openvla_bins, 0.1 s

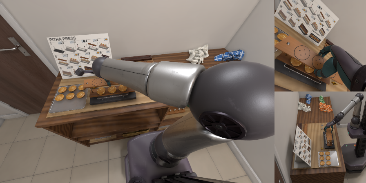R -166 -68 594, -5 54 84, -17 -83 53, 55, tips 14 13 124, 24 82 125, 6 82 125, -10 43 56, -22 42 51. Base. Camera 599, 0 -61 -79

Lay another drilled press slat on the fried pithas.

128 129 129 128 128 128 105 128 128 128 128 128 128 128 128 128 128 128 128 128 128 128 128 128 128
